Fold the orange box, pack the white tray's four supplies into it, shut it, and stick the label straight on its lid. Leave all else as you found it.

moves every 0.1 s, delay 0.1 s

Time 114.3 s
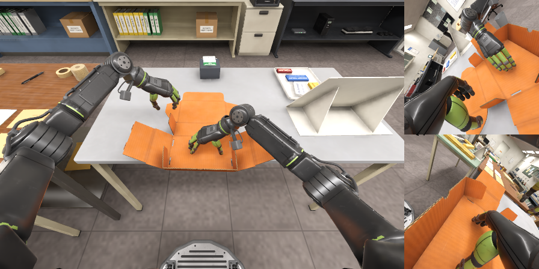C550 R507640341498600500400498507096t515488623i521604625m504606625r488607621l472604602e581601286 L468615379502599516400502496043t515485625i521426625m504426625r488425622l473425609e422572304 E500550

R501515498 L501536501496502502500t500498500i500501500m500501500
R502515498 L499530500t500493499i500504500m500502500
Rt500502501 L499520501t500499500i500498500m500499500
Li500498500m500499500
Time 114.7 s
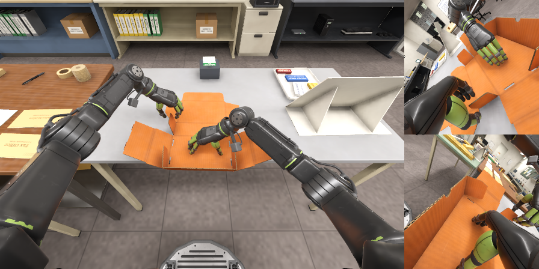C550 R506641342496600501400496508096t515486622i521604625m504605625r488607621l472604602e581601287 L468628380500599512400500501033t515477624i521430625m504429625r488427622l473425609e430574307 E500550

Rt500503501m499503501 L500501501
Rt500504501
R502515498
Rm499503501
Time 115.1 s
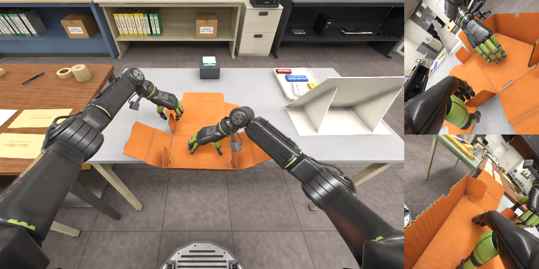C550 R506640342496600501400496508096t515485622i521604625m505605625r488607621l472604602e581601287 L468630381500599512400500500036t515478624i521428625m504428625r488427622l473425609e430574307 E500550

Rt500505502m498504501
Rt500506502
L499499501
Rt499506502m498505501
Rt499507502
Rm497505501 L499500500
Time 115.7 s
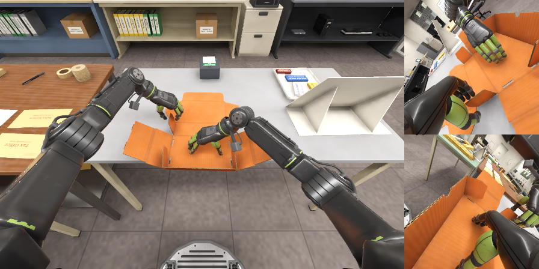C550 R506640342496600501400496507096t516486622i521604625m505605625r488607621l472604602e580601287 L468629381500599512400500500036t515478624i521428625m504428625r488427622l473425609e430574307 E500550

Rt499507502m497505501 Lt500497500i500503500m500503500r500504500l500503500
Lt500496500i500504500m500505500r500505500l500504500
Rt499507502m497506500 L500500500t500496500i500504500r500505500l500505500
Lt500496500i500505500m500505500r500505500l500505500
Rt499508502 Li500504500m500505500r500505500l500505500
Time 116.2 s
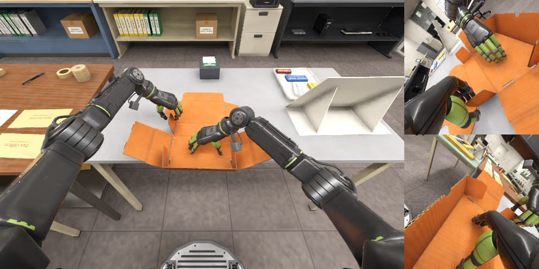C550 R506640342496600501400496507096t515487623i521604625m504606626r488607621l472604602e580601287 L468629381500599512400500500027t516475624i521432625m504433625r488433622l473430609e430574307 E500550

Lt499497500i500505500m500505500r500505500l500505500
Lt499496500i500505500m500505500r500505500l500505500
Lt500496500i500505500m500505500r500505500l500506500
Rt499509502 Lt500496500i500505500m500505500r500505500l500506500
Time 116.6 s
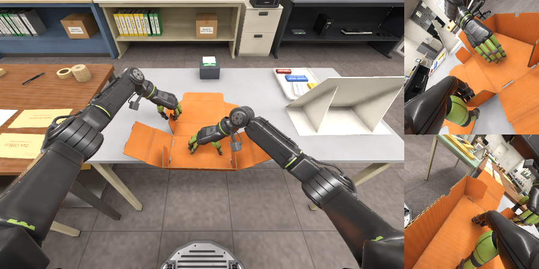C550 R506640342496600501400496507096t515487623i521604625m504607625r488607621l472604602e580601287 L468629381500599512400500500017t515470624i521438625m504439625r488439622l472437609e430574307 E500550

Lt500496500i500505500m500505500r500505500l500506500
Rt499508501 Lt500496500i500505500m500505500r500506500l500506500
Rt499507501m498503500 Lt500496500i500505500m500505500r500506500l500506500
Lt500496500i500505500m500505500
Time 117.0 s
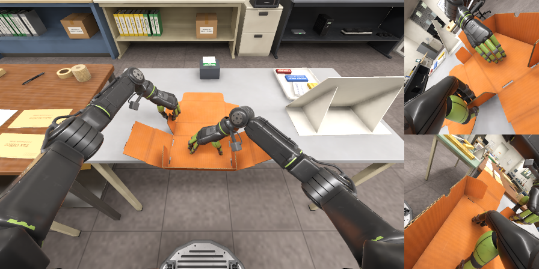C550 R506640342497600501400497508096t515486622i521604625m504608625r488607621l472604602e580601287 L468629381500599512400500500007t515466624i521444626m504445625r488445622l472443610e430574307 E500550

Rt498505501m498501501 Lt500496500i500505500
Lt500496499i500503499m500502499r500504500l500504500
Rm498500501 Lt502480492i499510495m500505497
Lt504466483i498517491m501509495
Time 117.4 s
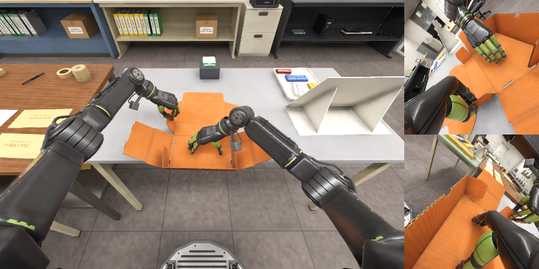C550 R506640342497600501400497507096t515487622i521604625m504608625r488607621l472604602e580601287 L468629381500599512400500500000t515464625i521449626m504448626r487451622l472449610e430574307 E500550

Rm498500501 Lt506462478i498520488m501511493
Rt498506501 Lt505464479
Rm498500501 Lt505464479i496522488m501513493r500501500
Rm498499501 Lt505465480m502514493
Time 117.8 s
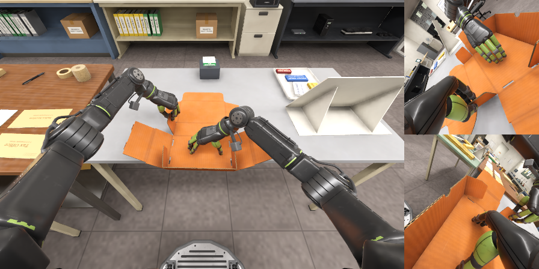C550 R506640342497600501400497507096t515487622i521604625m504608625r488607621l472604602e580601287 L468629381500599512400500501000t515460623i522448625m503447625r488452622l472451610e430574307 E500550

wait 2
Rm499498501
hold
Rt497506501m499497501
Rm499497502 L502497496503499500500
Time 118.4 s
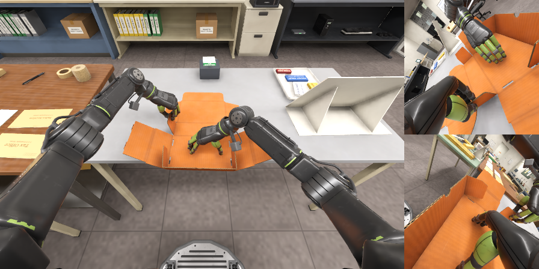C550 R506640342497600501400497508096t515486622i521604625m504608625r488607621l472604602e580601287 L468629381500599512400500501000t515460623i521448625m503447625r488453622l472451610e430574307 E500550

L506493489507499500500
L507491482509500500500
Rm498496502 L505492479509500500500e464511480
L503495476509500499500e466509479
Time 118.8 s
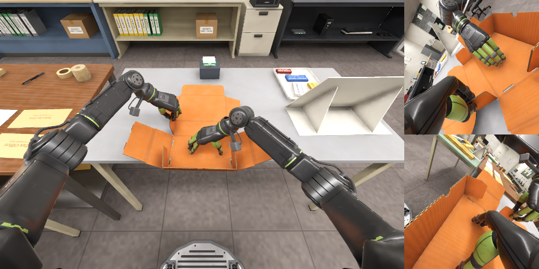C550 R506640342497600501400497507096t515486622i521604625m505608625r488607621l472604602e580601287 L470626375500597525400500500000t514459623i521448625m503447625r488453622l472451610e416580300 E500550

L501497475509500499500
Rt497507501 L501500474509500499500
Rm496495502 L501503473508501499500i498524488m502515492
Rm496494502 L501508473508501500500
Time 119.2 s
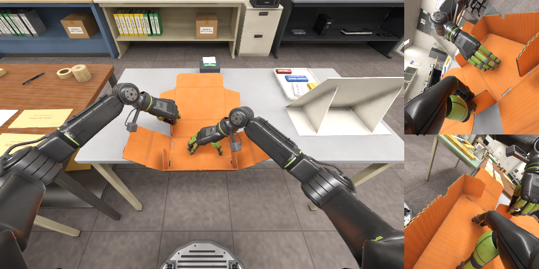C550 R506641342497600501400497507096t515486622i521604625m506609625r488607621l472604602e580601287 L470624367501591541400502500000t514459623i521447625m504447625r487453622l472451610e404584290 E500550

Rm495493502 L501513473507500500500
L500519472506500500500t506465480i498523489m499513494
Rm495492502 L500524473505501500500
L499529473504501501500
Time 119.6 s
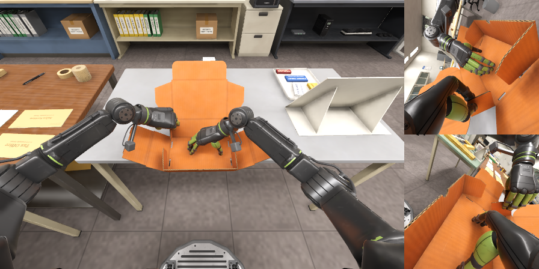C550 R506641342497600501400497507096t514486622i521604625m504609625r488607621l472604602e580601288 L470624361502583555400503500000t515459623i521448626m506448626r487454621l472451610e397586284 E500550

Rm496491502 L499534475502500501500
L498534482498500501500
Rm498490502
Rt501506502 L496528497
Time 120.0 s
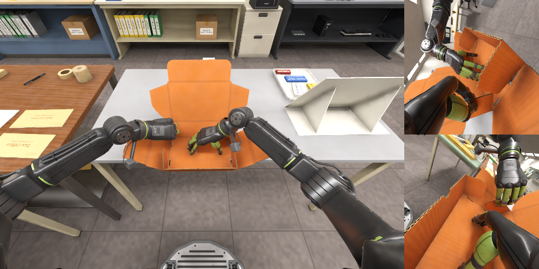C550 R506641343497600501400497507096t512487622i521604625m502609625r488607621l472604602e580601289 L471626355504575566400503502000t516460623i521449626m506449626r487455618l472451610e392590276 E500550

Rm499489502
Rt502507502m499489502
Rt502507502
Rm499489502
hold
Rt502506501
Rt503506501m499488502
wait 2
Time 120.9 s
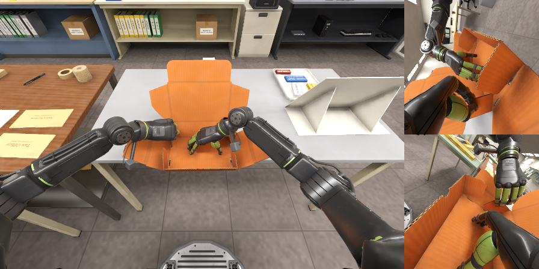C550 R506641343497600502400497506096t514486622i521604625m504608625r488607621l472604602e580601289 L471626355504575566400503503000t516460623i521449626m506449626r488455618l472451610e392589276 E500550

Rt503507502m499487502
hold
hold
Rt503507502m499487502
hold
hold
Rm499487503
Rt503506502m499486503
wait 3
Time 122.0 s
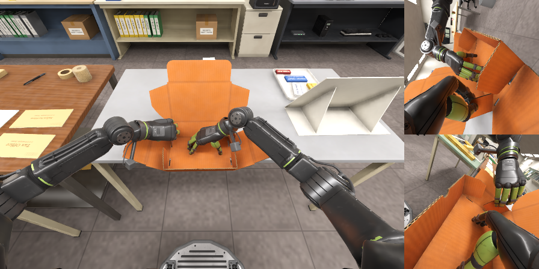C550 R506641343496600502400496506096t514485622i521604625m504606625r488607621l472604602e580601289 L471626355504575566400503503000t516460623i521449626m506449626r488455618l472451610e392589276 E500550

hold
Rt504507502m500487502
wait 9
Rm499486501
hold
hold
hold
hold
Rm499488502
hold
Rm500489502
hold
hold
hold
Rm500490503
hold
hold
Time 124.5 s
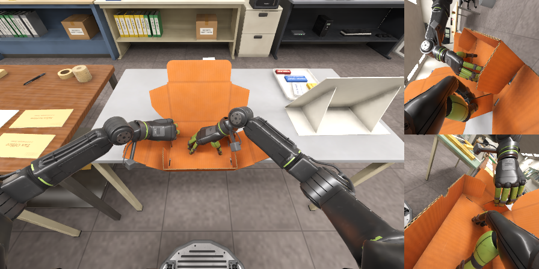C550 R506641344496600502400496507096t515487622i521604625m504605626r488607621l472604602e580601289 L471626355504575566400503503000t516460623i521449626m506449626r488455618l472451610e392589276 E500550

Rt503505501m499490502
hold
Rm499491502
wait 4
L495523497492497501500
Rm499491501 L495519495494496501500
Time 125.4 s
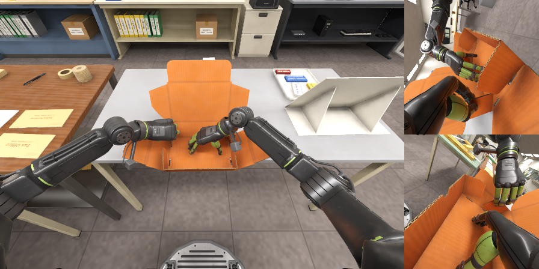C550 R506641344496600502400496507096t515487622i521604625m504606626r488607621l472604602e580601289 L471626355503575566400502502000t516460623i521449626m506449626r487455618l472451610e391590276 E500550

Rm499492501 L496515495495495500500
R503516499 L496511494495495500500
L497511493495497500500
L499512492496499500500
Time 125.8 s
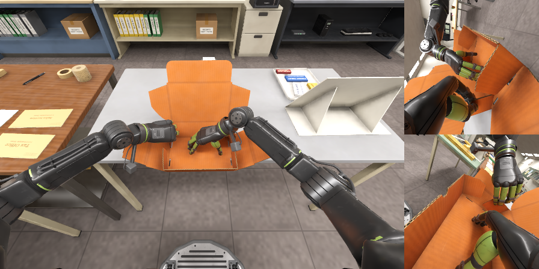C550 R506641343496600501400496507096t516486622i521604625m505605625r488607621l472604602e580601288 L470626352500573568400502497000t516461623i521449626m506448626r487454620l472451610e391591272 E500550

Rm498493502 L499513491496499500500
Rt501506501 L499513490496499500500
L499513491
L499512492496499500500
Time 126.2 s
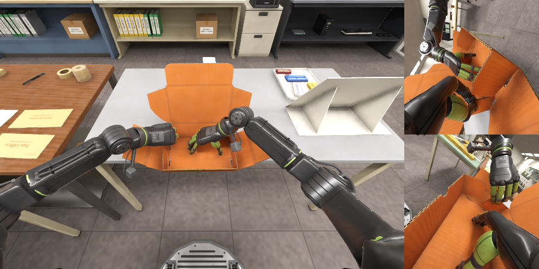C550 R506641343497600501400497507096t516486622i521604625m505606625r488607621l472604602e580601288 L470627350500572570400502498000t516461623i521449626m506448626r487454620l472451610e390591270 E500550

Rm498493502 L499511494
Rm497493502
hold
Rt501506501
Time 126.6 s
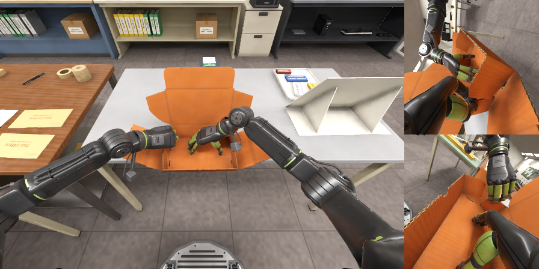C550 R506641343497600501400497507096t516486622i521604625m505606625r488607621l472604602e580601288 L470628349500571570400502497000t516461623i521449626m506448626r487454620l472451610e389592269 E500550

hold
Rt501506501
Rm497494502
Rt500506501
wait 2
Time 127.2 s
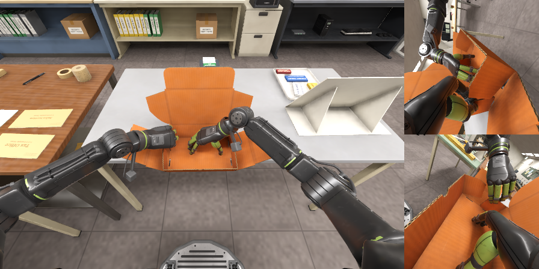C550 R506641342497600501400497507096t515487622i521604625m504606625r488607621l472604602e580601288 L470628349500571570400502497000t516461623i521449626m506448626r487454620l472451610e389592269 E500550

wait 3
L499511497
L499512496
L498514496
L498514497
L498514498
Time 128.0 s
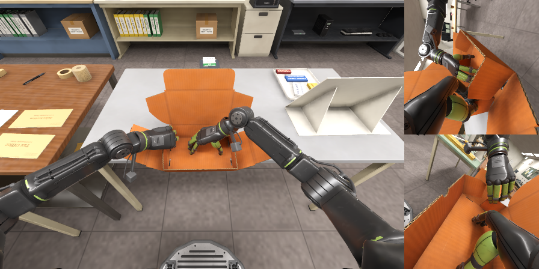C550 R506641343497600501400497507096t515487622i521604625m504606625r488607621l472604602e580601288 L470628349500571571400502498000t516461624i521449626m506448626r487454620l472451610e389592269 E500550

hold
Rt501505501
hold
hold
hold
hold
hold
Rm499494502
hold
hold
hold
Rt501505501
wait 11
Rt502505501
Rm498493502
hold
hold
hold
hold
hold
R502489500t500512504i500496500m499491501r500495500l500497502
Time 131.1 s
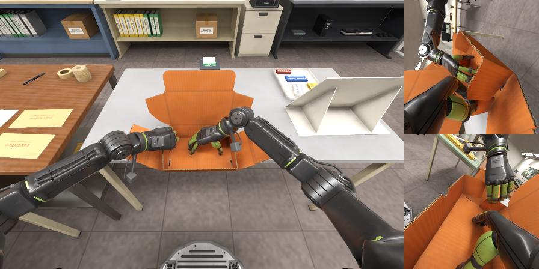C550 R506641343497600501400497507096t515487622i521604625m504606625r488607621l472604602e580601288 L471628348500571571400502498000t516461624i521449626m506449626r487454620l472451610e389592269 E500550

R502463500t500522504i500488501m500487501r500487500l501492504
R500441501t499517501i500490500m501490499r500488500
R504439500500501500500t500509499i500493499m501490499r500488500l501492504
R519448499500503501500t500506499i500492499m500489499r500488500l500494503
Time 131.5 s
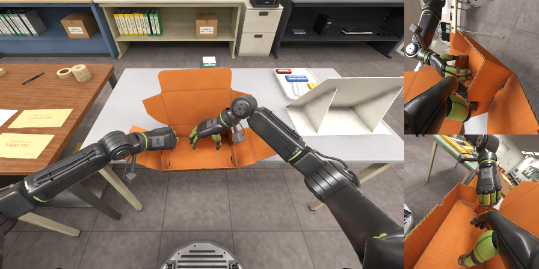C550 R507623342498600500400498508070t515507625i521592626m504593626r488594621l473597606e583594292 L471628348500571570400502498000t517461624i521449626m506449626r488456619l472451610e389592268 E500550

R536462499500505503500t500503500i500489500m500488500r500488500l500488503
R552480499501507505500t500505500i500490500m500495500r500495500l500490502
R560494498501508506500t500504500i500495500m500496500r500496500l500497500
R563500497500508506500t500506500i500497500l499499498
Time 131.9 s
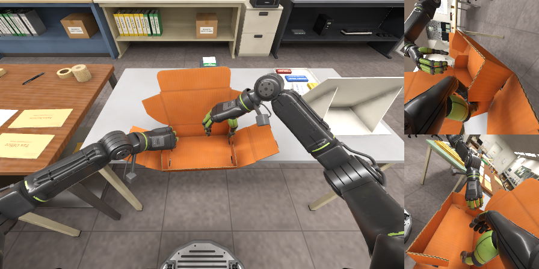C550 R521610341494600502401493514055t515511624i521581626m504581625r488582621l473583611e594592288 L471628348500571570400503498000t517461624i521449626m506449626r488456619l472451610e390592268 E500550

R563501498500508505500t501521497i500490499m500493499
R563503499501508506500t500505500i500496500m500498500
R562504499502507508500t500494500i500503500m500501500
R562509501504507513500
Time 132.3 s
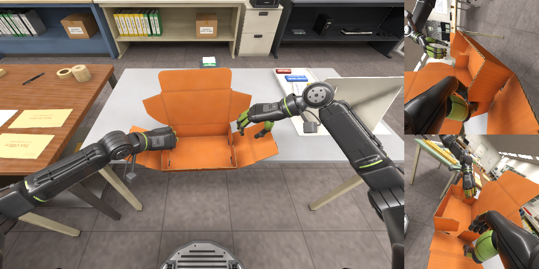C550 R548610340484599505405484526034t516526623i521573625m504577625r488580621l472581609e611591272 L470628348500571570400502498000t517461624i521449626m506449626r488456619l472451610e389592268 E500550

R562515504505507517500
R558524506506507519500
R549531508507506518500
R525540509505503514500
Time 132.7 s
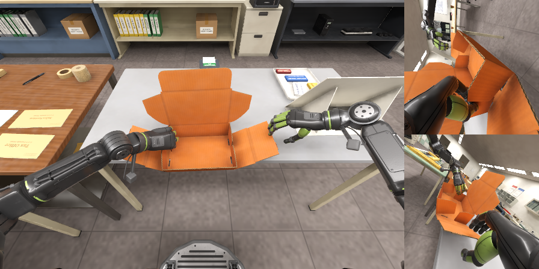C550 R577618342459590517417456534050t515515624i521579625m504579625r488580621l472582609e617596255 L470629348500571570400502498000t517461624i521449626m506449626r488456619l472451610e389592268 E500550

R500543509503501509500
R479525506501499504500
R469501503500497501500
R466490502500494499500
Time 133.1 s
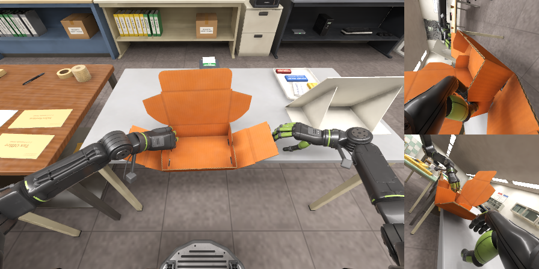C550 R577630344449583522424444533050t515515624i521579625m504579625r488580621l472582609e611602256 L470628348500571570400502498000t517461624i521449626m506449626r488456619l472451610e389592268 E500550

R466489502500491499500
R467487504500487499500
R469484506500484499500
R470483506500483500500
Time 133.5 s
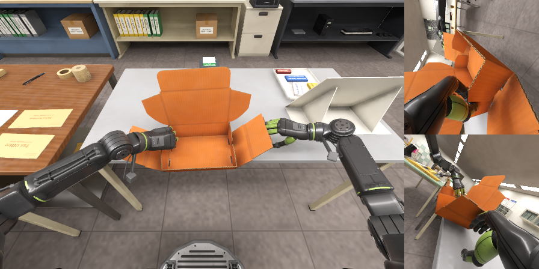C550 R561625345447584513419445520050t515515624i521579625m504579625r488580621l472582609e606601266 L470628348500571570400502497000t517461624i521449626m506449626r488456619l472451610e389592268 E500550

R470483505500485500500
R468485503500490500500
R467488502500494500500
R470490500e492500509
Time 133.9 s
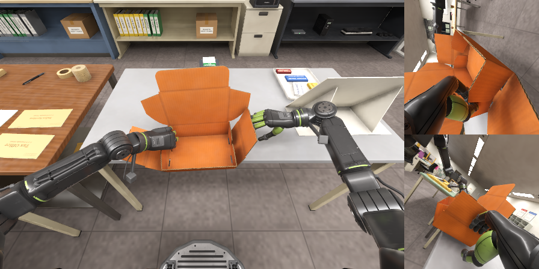C550 R548618346445584503417445504049t515515624i521579625m504579625r488580621l472582609e599600276 L470628348500571570400502497000t517461624i521449626m506450626r488456619l472451610e389592268 E500550

R473491500500499499500m500501501e495500505
R474497500500500498500e494502504
R474503500500500496500 L499513498495499500500
R474511500499500492500m500504501
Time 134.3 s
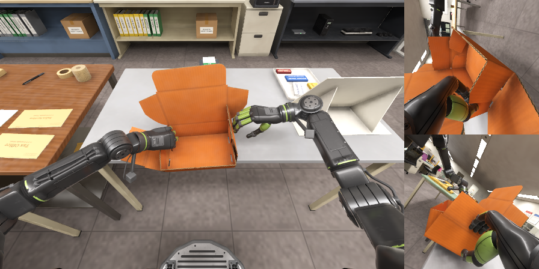C550 R537615347447585502415447502047t515514624i521576625m504577625r488580621l472582609e597600278 L470628348499571570400502497000t517461624i521448626m506450626r488457618l472451610e389592268 E500550

R475515500500500487500i500506501m500506501
R479516500500500483500i500509501m500508501
R485516500500500483500i500509501m500508501
R491513500500500488500i500509501
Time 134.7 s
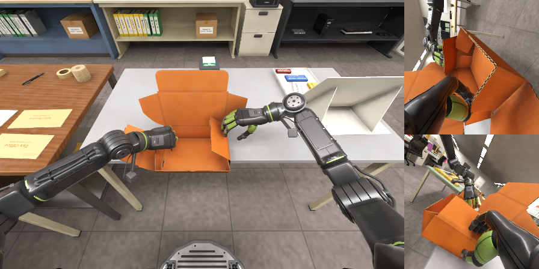C550 R530621347465594501407465502047t515514624i521575625m504579625r488580621l472582609e595598282 L470628348499571570400502496000t518460623i521447626m506450625r489459618l472451610e389592268 E500550

Ri500509501
Rm500501500
Ri500508500m500499500
Ri501508500
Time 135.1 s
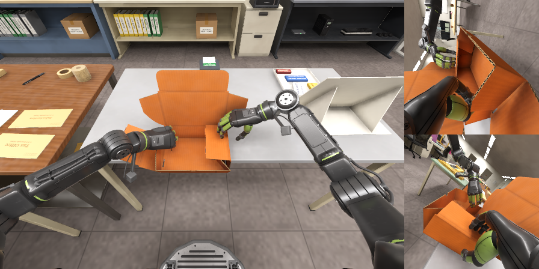C550 R529621347470595502405470502051t515514624i521579625m504583626r488580621l472582609e594598282 L470628348499571570400502496000t518460623i521447626m506450626r489459618l472451610e389592268 E500550

Rm500498500 L499512497t502472486i499518492m499508495r499496503
Ri500497500m500498501 L497510497496500500500t500490497i500506498m499503499r500499501
Ri499494500m500499502 L495507498497500500500t500501500i501499500m500499500r500499500l500499500
Rm500498502 L494503499499499500500t500503500i502497500m501497500r500497500l500496500
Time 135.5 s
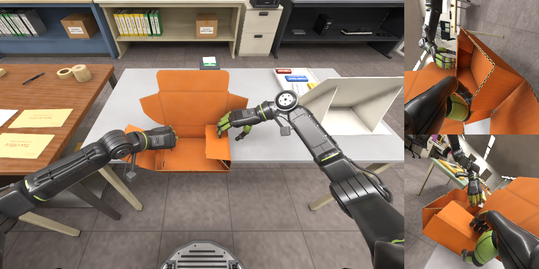C550 R529621347470595502405470502053t515514624i521584625m504581624r488580621l472582609e594598282 L470628348499571570400502497000t518461624i520447626m505449626r489458618l472451610e389592268 E500550

Ri500495500 L494501500t500504500i500495500m501495500r499495501l500495500
Ri500495500m500499502 L494499500500500499500t498516500i500483499m501482499r499474502l500479500
Ri500495500m499499503 L493498499t498516500m499484499r498475503l500482500
Ri500495500m499499503 L492498497t498509500i501490499r501481502
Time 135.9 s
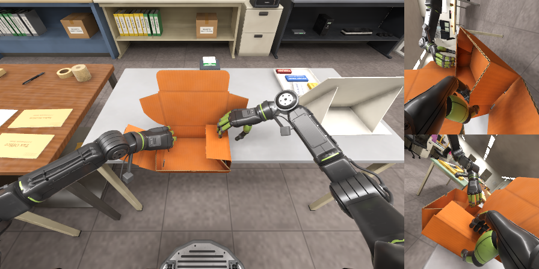C550 R529621347469595502405469502051t515514624i521582625m504580624r488580621l472582609e595598282 L467628348499571570400502496012t517467624i520440626m506441626r487448619l472442610e388591266 E500550

Ri500495500 L493498495499500500500t499501500i500498500m498497500r501494501l501495499
L494497491495500500500
L496496487491500500500i500501500l500499500
L497496484488500500500
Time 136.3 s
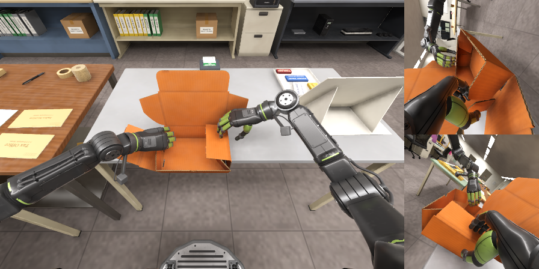C550 R529621347469595502405469502049t515514624i521579625m504579625r488580621l472582609e595598282 L464627345499574567400502496031t515476624i521430625m504431625r488430621l473428609e384586265 E500550

Rm499500502 L499495481486501500500
L499494479484501500500
L499495479484501500500
Ri500498500 L499495480484501499500
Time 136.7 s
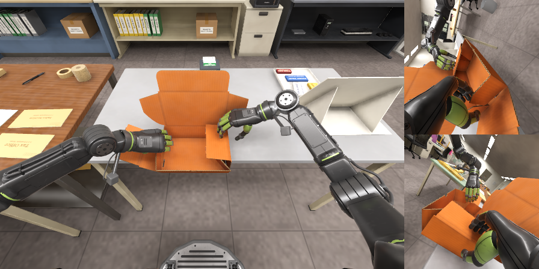C550 R529621347469595502405469502049t515514624i521578625m504579625r488580621l472582609e595598282 L463626335499587550400501497030t515476624i521431625m504431625r488430621l472428609e382582266 E500550

L499495481485501499500
Ri500499500m499501502 L500497489491500500500
L500499497
hold
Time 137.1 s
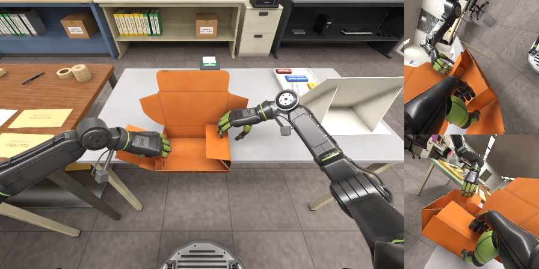C550 R529621347469595502405469502049t515514624i521578625m504579625r488580621l472582609e595598282 L463625328500594534400501497030t515476624i521431625m504431625r488430621l472428609e382580266 E500550

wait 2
Ri500499500
hold
L501501501
hold
Ri500500499 L500500500
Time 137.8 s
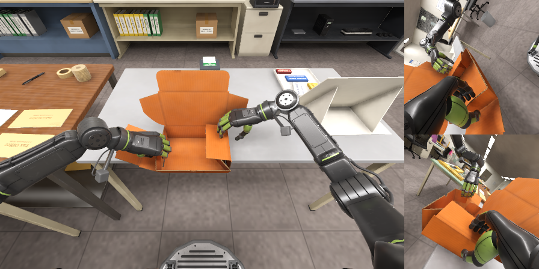C550 R529621347469595502405469502050t515514624i521578625m504580626r488580621l472582609e595598282 L463625329500594534400501497030t515476624i521431625m504431625r488430621l472428609e382581267 E500550

Ri500501500
Rm499499501
hold
Lt500496500i500504500m500505500r500504500l500505500
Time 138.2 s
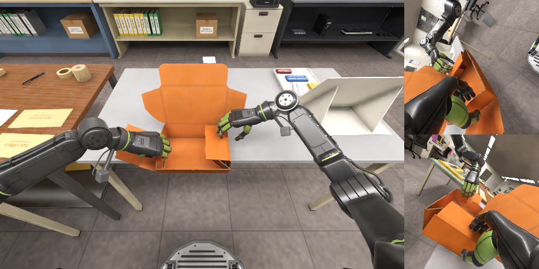C550 R529621347470595502405469502051t515514624i521579625m504581626r488580621l472582609e595598282 L463625329500594534400501497030t515476624i521431625m504431625r488430621l472428609e382581266 E500550

hold
Rm500498501 Lt500496500i500504500m500505500r500504500l500505500
Lt500497500i500504500m500505500r500504500l500505500
Lt500497500i500504500m500505500r500504500l500505500
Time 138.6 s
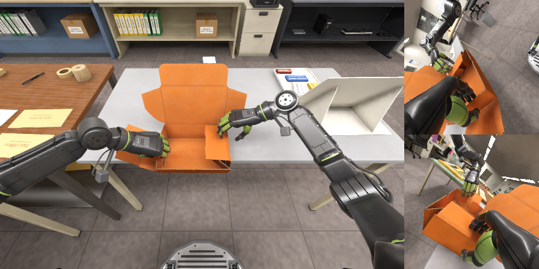C550 R529621347470595502405469502051t515514624i521579625m504581626r488580621l472582609e595598282 L462625329500594534400501497020t515471624i521436625m504437625r488435621l472435609e382581266 E500550

Rm500497500 Lt500497500i500504500m500505500r500504500l500506500
Lt500497500i500505500m500505500r500504500l500506500
Lt500497500i500505500m500505500r500504500l500506500
Lt499496500i500505500m500505500r500504500l500506500
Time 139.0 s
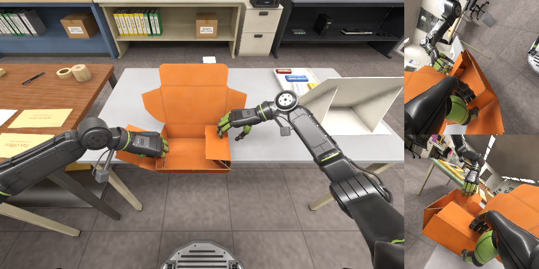C550 R529622347470595502405470502051t515514624i521579625m504581625r488580621l472582609e595598282 L462625329500594534400501497011t516468624i521441625m504443625r488440621l472442609e382581266 E500550

Lt499502500i500505500m500505500r500504500
Rm499496501 Li500505500m500505500r500504500
Lt500499500i500503500m499500500r500506500
Lt501488497i500504498m500501498
